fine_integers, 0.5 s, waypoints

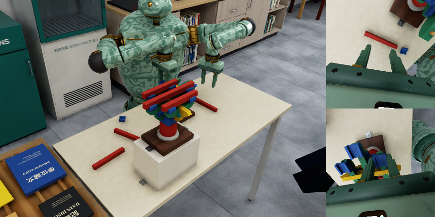R 468 -93 985, 0 0 -100, -95 -32 0, 28. L 489 136 951, 0 0 -100, -84 -55 0, 45. Base. Camera 1509 -569 1642, -74 34 -57, 40 92 3
46785,-9324,98529,25544,-18234,44,2840,48939,13597,95110,27615,-14925,48,4540,0,0,0

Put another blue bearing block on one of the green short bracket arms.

46810,-9417,98152,25534,-18241,37,43,48943,13586,95108,27616,-14926,46,4540,-9,10,-1
